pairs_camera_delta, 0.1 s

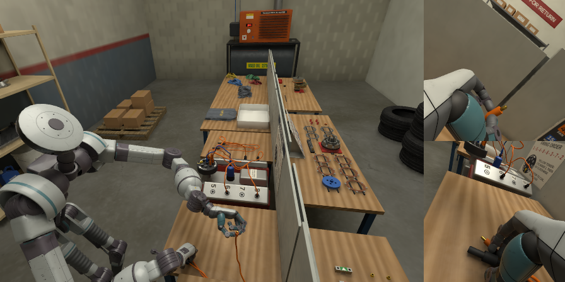R -131 618 1156, -1 80 60, 62 -47 63, 29, tips 21 33 153, 34 83 155, 9 83 154. L 108 422 995, 33 74 -59, -94 21 -27, 0, tips 24 -48 132, 26 -76 135, 9 -56 79. Base. Camera 1148, -4 -85 -52

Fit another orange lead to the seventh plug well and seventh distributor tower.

R: position x=-1 y=+9 z=+7 rotation rx=+0.0 ry=-0.1 rz=+0.0 grip=+1 thumb thumb_x=+0 thumb_y=+0 thumb_z=+0 index index_x=+0 index_y=+1 index_z=-1 middle middle_x=+0 middle_y=+0 middle_z=+0 | L: position x=+0 y=+0 z=+0 rotation rx=+0.1 ry=+0.0 rz=+0.0 grip=+1 thumb thumb_x=+2 thumb_y=-10 thumb_z=-5 index index_x=+2 index_y=+11 index_z=-6 middle middle_x=+0 middle_y=+0 middle_z=+0 | base forward=+0 left=+0 turn_left=+0.0
